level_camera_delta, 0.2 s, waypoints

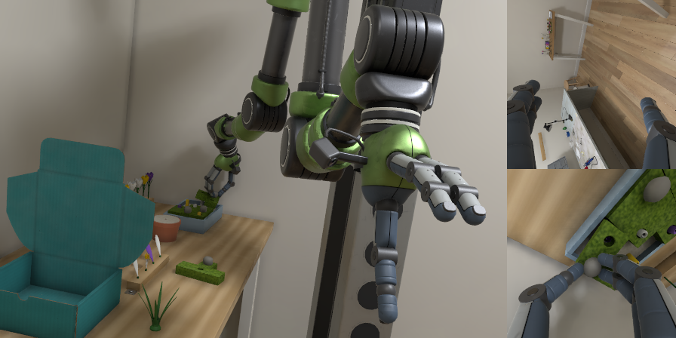R -75 441 1780, -24 97 7, -80 -16 -57, 17, tips 0 -18 145, 12 17 147, -12 16 146. L 157 145 426, 7 56 -83, -7 83 55, 126, tips 0 75 145, 12 -74 147, -12 -74 147. Base. Camera 534, 2 19 98, 99 -12 0

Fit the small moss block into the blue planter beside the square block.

R498493501495507486485t500502499i500498499m500499499 L500500500
